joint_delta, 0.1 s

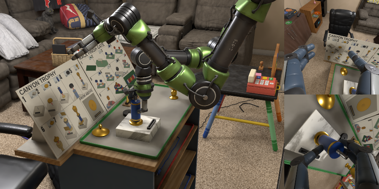R joints -40 25 73 9 -100 80, 536 91 929, 39 -32 -86, 67 -53 51, 38, tips 0 -28 145, 12 27 146, -12 26 146. L joints 20 17 123 48 -90 82, 648 320 1229, 81 14 -57, 17 -98 0, 87, tips 0 53 146, 12 -51 147, -12 -52 147. Torso joints 726. Base. Camera -16 1388 1614, 34 -85 -41, -93 -37 -1

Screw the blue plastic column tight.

R504562401493595835485t500517496i500487497m500487497 L499500500499500500501t500500500i500500500m500500500 B500500500
